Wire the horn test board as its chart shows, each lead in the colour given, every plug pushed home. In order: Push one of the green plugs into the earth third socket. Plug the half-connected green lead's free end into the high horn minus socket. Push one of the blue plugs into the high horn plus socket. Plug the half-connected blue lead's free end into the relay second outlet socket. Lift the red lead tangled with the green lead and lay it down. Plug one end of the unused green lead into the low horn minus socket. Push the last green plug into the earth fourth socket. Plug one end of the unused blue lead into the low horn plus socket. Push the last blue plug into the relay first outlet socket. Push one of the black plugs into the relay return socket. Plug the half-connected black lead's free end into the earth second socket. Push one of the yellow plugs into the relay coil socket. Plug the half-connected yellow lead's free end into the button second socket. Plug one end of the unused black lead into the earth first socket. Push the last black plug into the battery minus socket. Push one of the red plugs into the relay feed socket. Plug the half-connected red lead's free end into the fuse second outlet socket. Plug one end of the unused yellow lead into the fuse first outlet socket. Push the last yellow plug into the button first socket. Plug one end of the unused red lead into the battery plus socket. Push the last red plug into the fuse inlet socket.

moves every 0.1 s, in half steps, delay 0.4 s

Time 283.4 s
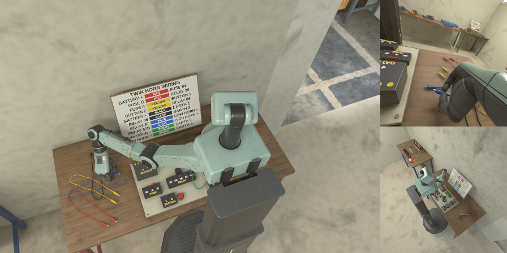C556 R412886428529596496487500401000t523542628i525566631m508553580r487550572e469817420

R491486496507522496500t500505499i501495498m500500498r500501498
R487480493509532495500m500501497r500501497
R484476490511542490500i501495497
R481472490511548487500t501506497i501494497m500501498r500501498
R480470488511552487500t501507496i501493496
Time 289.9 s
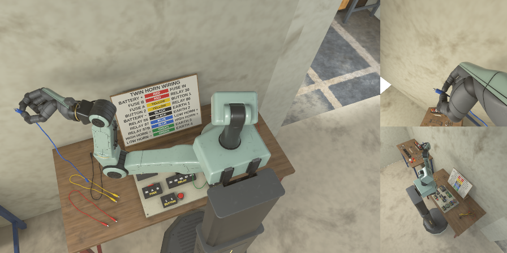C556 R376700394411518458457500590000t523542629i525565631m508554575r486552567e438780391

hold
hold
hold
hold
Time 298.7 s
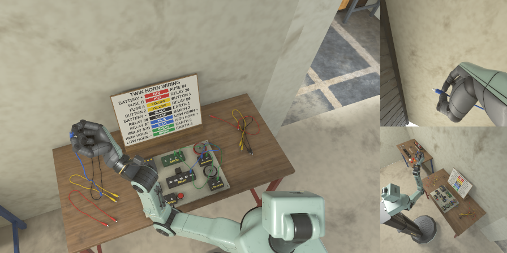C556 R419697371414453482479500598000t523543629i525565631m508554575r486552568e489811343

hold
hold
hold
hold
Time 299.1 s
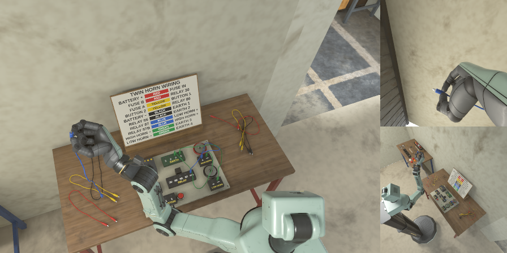C556 R419697371414453482479500598000t523543629i525565631m508554575r486552568e489811343

hold
hold
hold
hold
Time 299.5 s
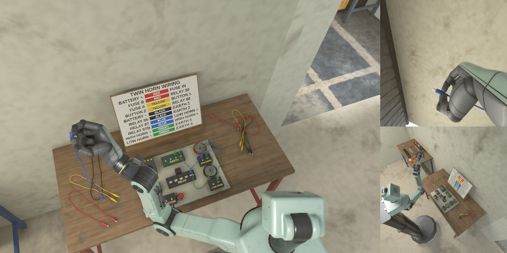C556 R419697371414453482479500598000t523543629i525565631m508554575r486552568e489811343

hold
Rt501505498i500496498
hold
hold
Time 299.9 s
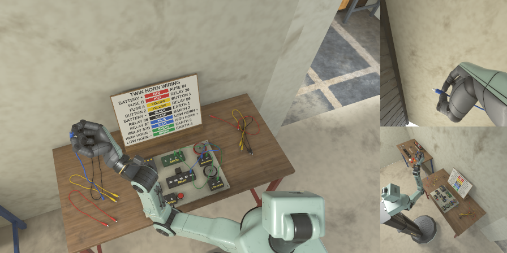C556 R419697371414453482479500598000t523543629i525565631m508554575r486552568e489811343

hold
hold
hold
hold
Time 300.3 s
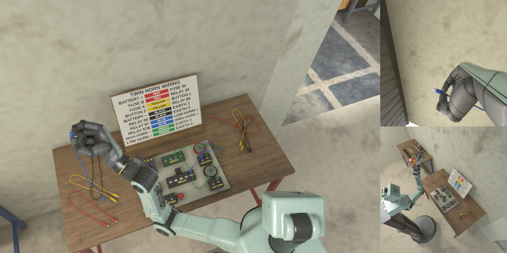C556 R419697371414453482479500598000t523543629i525565631m508554575r486552568e489811343

hold
hold
hold
hold
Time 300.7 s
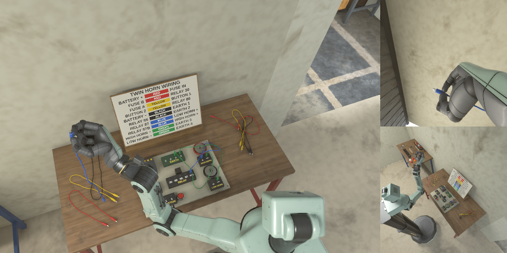C556 R419697371414453482479500598000t523543629i525565631m508554575r486552568e489811343

hold
R503500501
R508500507
R518500518500502500500
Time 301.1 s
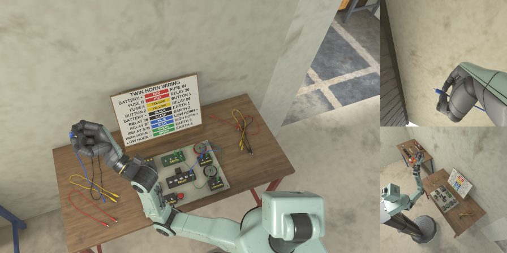C556 R419697371414453482479500598000t523543629i525565631m508554575r486552568e489811343

R534498532
R550498544500504500500
R563498557500504500500
R574500565500506500500
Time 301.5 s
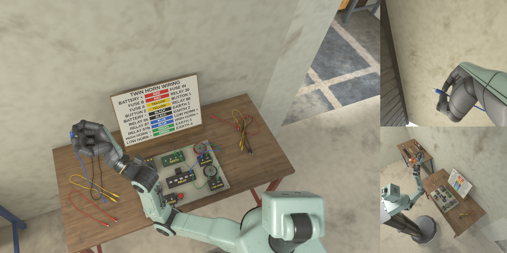C556 R420697372414453482480500598000t523543629i525565631m508554575r486552568e490812344

R580500571500506500500
R580498571500506500500
R580498571500506500500
R582498570500506500500
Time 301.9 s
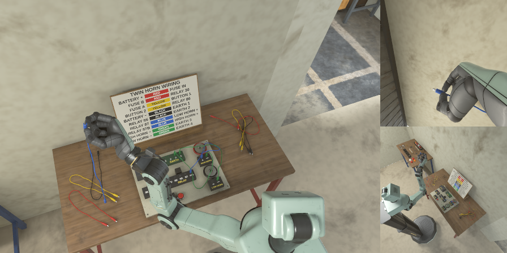C556 R432696382413453485483500598000t523543629i525565631m508554575r486552568e497812355

R583500569500508500500
R586500566500508500500
R589500560500508500500
R594498555500510500500
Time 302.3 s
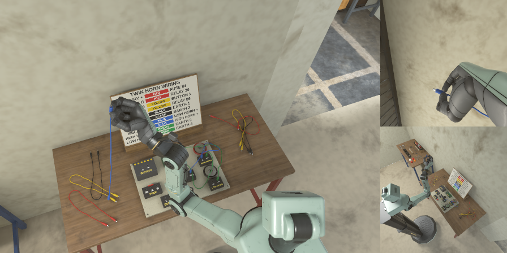C556 R449696398412453489487500599000t523543629i525565631m508554575r486552568e510812368

R597498549500514500500
R602498544500514500500
R602500544500514500500
R602500544500514500500
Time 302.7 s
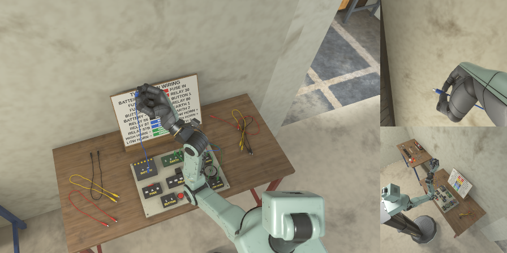C556 R469697413412453494493500600000t523543629i525565631m508554575r486552568e525813379

R604500543500514500500
R604498543501514502500
R603500541501512502500
R603502541500512500500
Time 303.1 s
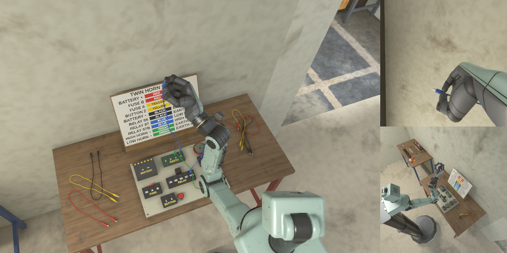C556 R491696423412453503504500600000t523543629i525565631m508554575r486552568e542813385

R604504536500512500500
R606506531500510500500
R607508528500510500500
R609508527500510500500
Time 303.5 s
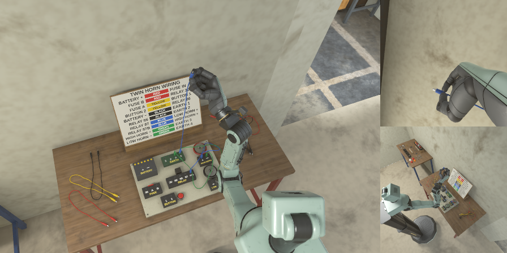C556 R514697433412453512513500599000t523543629i525565631m508554575r486552568e560813388

R608508525500508500500
R608510525501508502500
R607510523501508502500
R607510523500508500500
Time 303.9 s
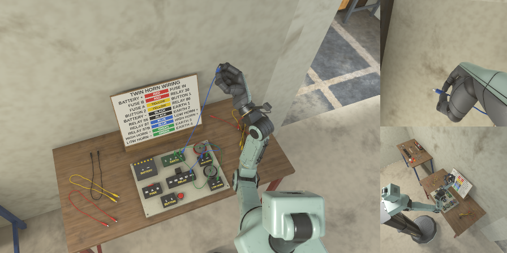C556 R537698441414453519521500598000t523543629i525565631m508554575r486552568e578813386

R609508523500508500500
R607510523498510501500
R604516523498508501500
R599520521500508500500
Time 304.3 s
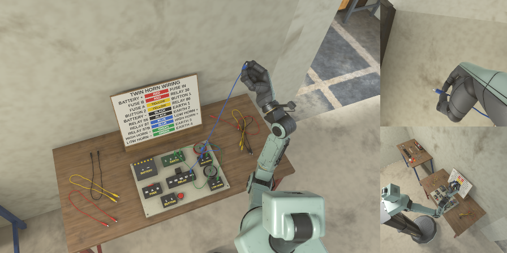C556 R561700447415453523527500596000t523543629i525565631m508554575r486552568e592813381

R591526518500508500500
R583534516500506500500
R580540515501506502500
R577544514501506502500
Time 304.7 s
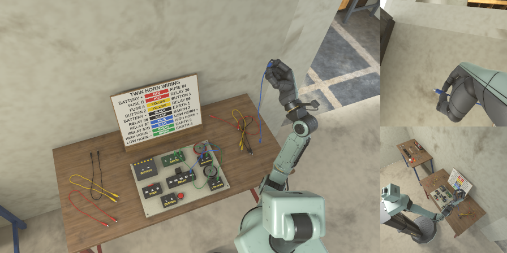C556 R585703452416453529532500595000t523543629i525566631m508554575r486552568e604812376

R574546513500506500500
R572546512500506500500
R567546512500506500500
R562546511497506499500
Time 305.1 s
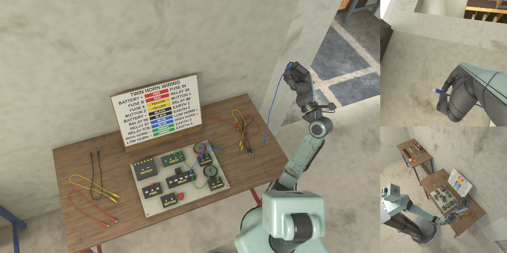C556 R603711456418453532537500593000t523543629i525565631m508554575r486552568e609814371

R548544509
R535546507499502498500
R523546506498502496500
R516548505498502496500
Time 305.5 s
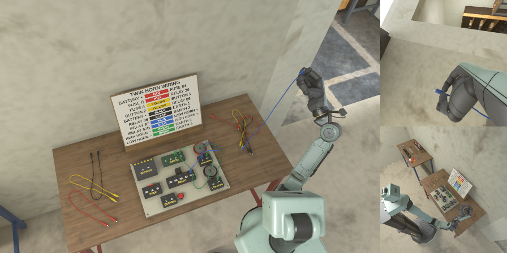C556 R619721459419453536541500591000t523543629i525565631m508554575r486552568e613815367

R512546501498500496500
R508544498497498495500
R503544494497498495500
R499542489496498493500
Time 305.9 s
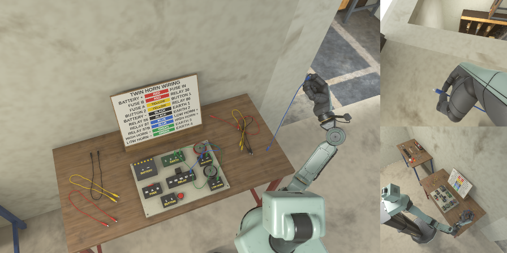C556 R626731461419455538542500591000t523543629i525565631m508554575r486552568e613817364

R494540480498498492500
R492536475498496492500i501495497
R491532478496496493500
R493524481496498493500
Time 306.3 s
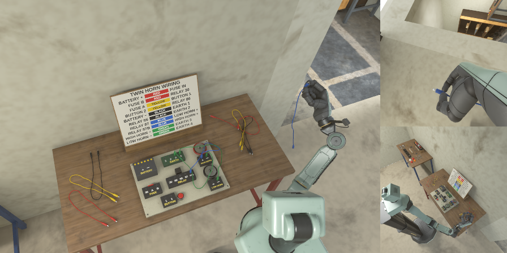C556 R628742460417458538541500591000t523543629i525566631m508554575r486552568e612820361

R494518488i501496498
R495510491499498498500
R497504495499498498500
hold
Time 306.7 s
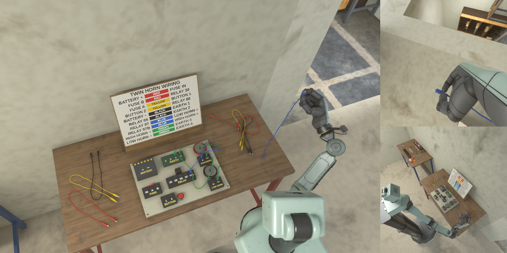C556 R626750455414464537540500592000t523543629i525565631m508554575r486552568e611824357

hold
hold
hold
hold
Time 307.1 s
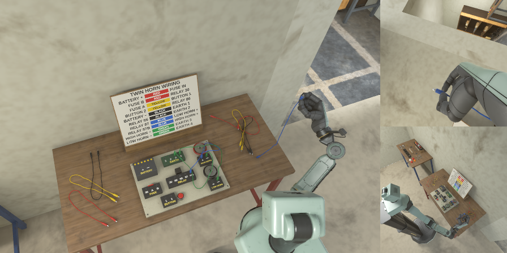C556 R625752453413466537539500592000t523543629i525565631m508554575r486552568e611824356

hold
hold
hold
hold
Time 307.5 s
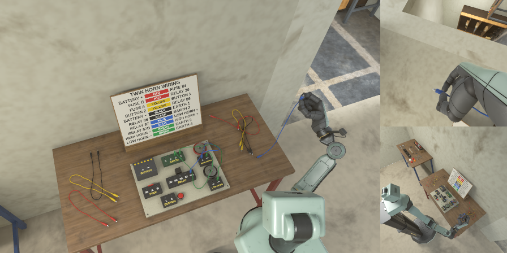C556 R626752453413466537539500592000t523543629i525565631m508554575r486552568e611824356

hold
hold
hold
hold
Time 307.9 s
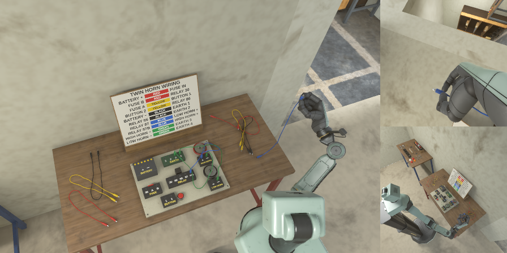C556 R626752453413466537539500592000t523543629i525565631m508554575r486552568e611824356

R499506494499498498500
R498514488500498496500
R498526479498498492500
R495536469494496489500
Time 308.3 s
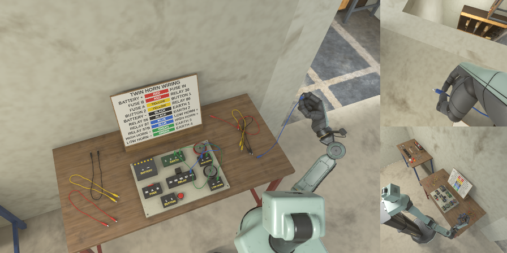C556 R626752453413466537539500592000t523543629i525565631m508554575r486552568e611824356

R493546461494492485500
R489552456494490480500i501495497
R483560455493490477500t500506497i501494497
R475566457492490475500t500507496i501493496
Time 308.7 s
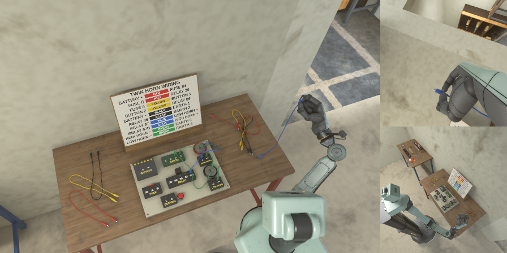C556 R625756450411470536537500593000t523543629i525565631m508554575r486552568e611826353

R467570458490488472500t500508496i501492496
R459572460491486469500t501509495i502492495
R456574462491486466500t501510495i502491495
R452576464492486463500
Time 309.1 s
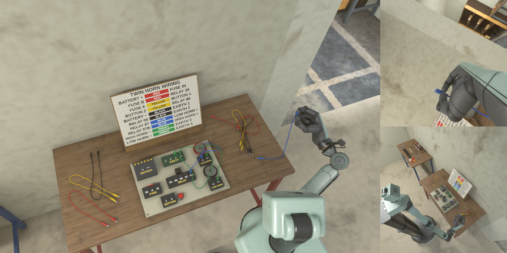C556 R622769440406486531531500595000t523543629i525565631m508554575r486552568e610830347

R449578468491486462500
R447580471492486459500
R442580478492486454500
R438580485493486452500
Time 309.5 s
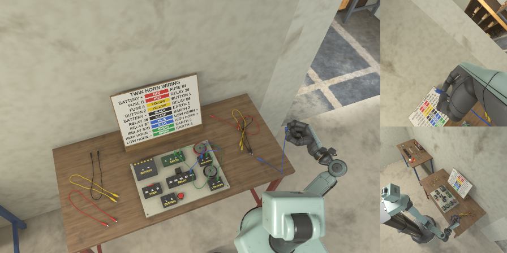C556 R613786431403510523523500597000t523543628i525565631m508554575r486552568e605834343

R437582488495484451500
R435582488494486449500
R435580488496486448500
R435580488498486449500
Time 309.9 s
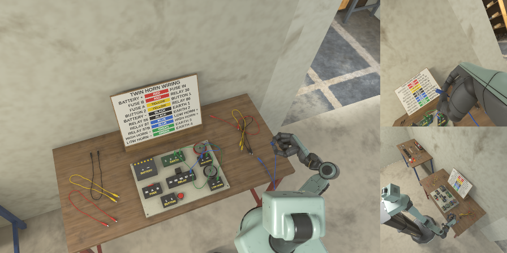C556 R601806425410541512513500599000t523543628i525565631m508554575r486552568e598838341

R436576490500488448500
R436570490502490447500
R439560491504490446500
R442552492504492446500t501508496i501492495r500500499
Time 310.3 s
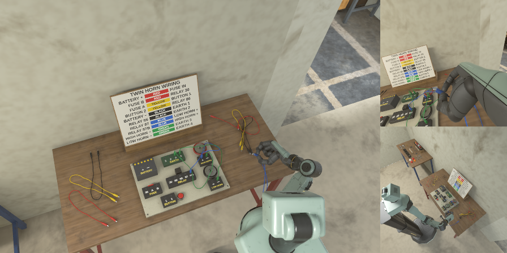C556 R588825422431572502502500600000t523543628i525565631m508554575r486552568e586843339

R447544494505494448500t501509496i501491495
R452540494506494452500
R456536493508494455500t500507497i501493497
R459534494509496457500t500506497i501494497
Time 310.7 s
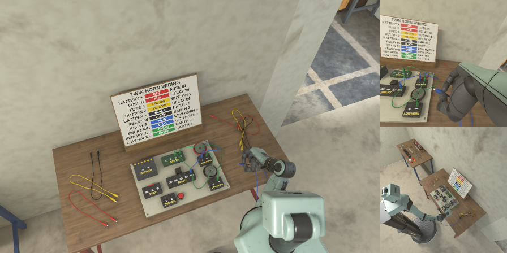C556 R576841419465594499494499600000t523543628i525565631m508554575r486552568e572847332

R459532494507496458500t500504498i501496498
R459532494508496460500
R460532496509496461500t501505498i501495497
R461534495509496461500
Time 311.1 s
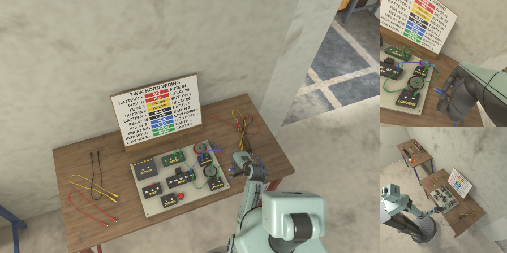C556 R567850418501600503489497599000t523543629i525565631m508554575r486552567e563850321

R461534493508498460500
R461534493510498459500
R461536495510496463500t500506497i501494497
R463540494509496466500t500507496i501493496
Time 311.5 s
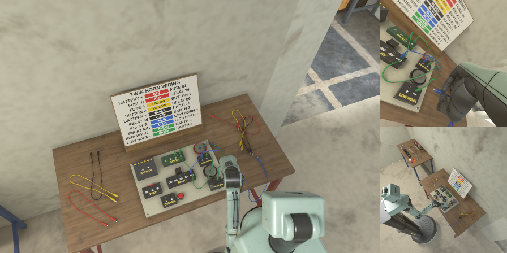C556 R559857417531595510485495599000t523543629i525565631m508554575r486552567e561850311

R470540495508498471500t501508496
R480540497506498481500t501509496i502492495
R491536500503498492500t501510495i502491494
R498530501501500497500
